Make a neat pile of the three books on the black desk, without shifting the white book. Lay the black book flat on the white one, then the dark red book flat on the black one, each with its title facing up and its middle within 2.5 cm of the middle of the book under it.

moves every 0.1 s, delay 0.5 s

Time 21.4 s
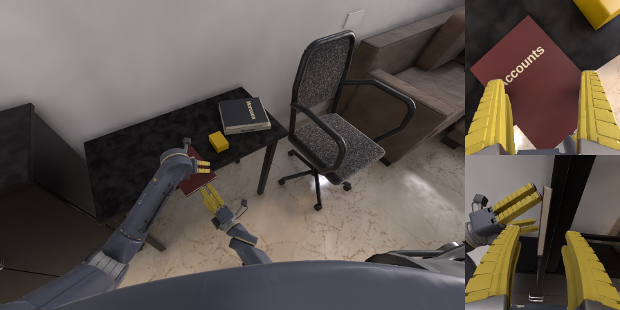C553 R473682338440500580500600500071e556659222 L456678365499586551600500501110e413652265

L500489498
L498474500
R499500502 L495464502
R493500509 L489461506e505496514
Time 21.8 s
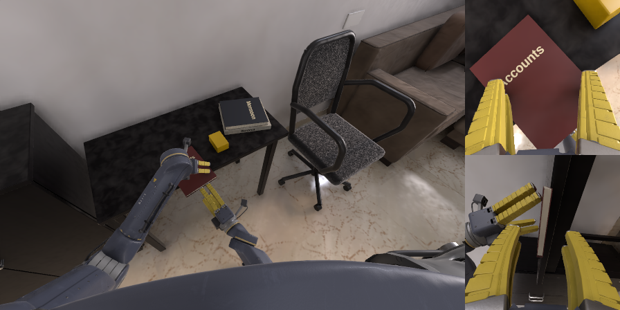C553 R473682338440500580500600500071e556659222 L456678365500586551600500501110e413652265

R487500517 L482462511e502493517
R484501521 L474468515e493490519
R484500522 L468474518e485488518
R485500521 L465478519e482486517
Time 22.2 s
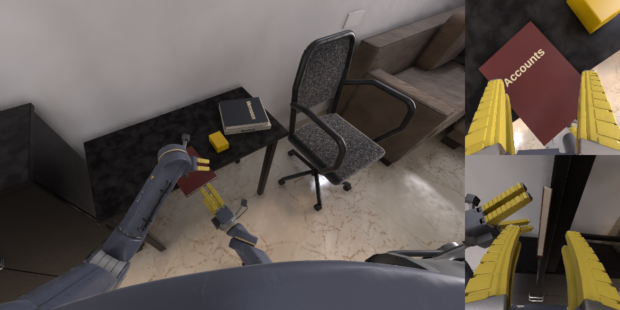C553 R473682338440500580500600500071e556659223 L455668365500586551600500501110e414651267

R487500518 L465479520e481485517
R493500510 L465480519e480485516
L466481519e481484515
L471483516e484486512
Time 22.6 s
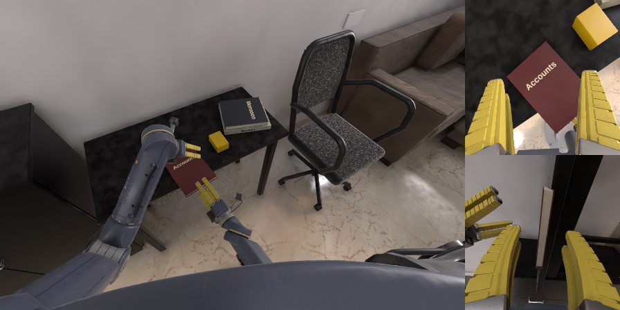C553 R467682347440500580500600500071e550660231 L444654371500586551600500501110e412647275

R500500500500499500500 L478487512e488489509
L487493506
L496498502
L500500500
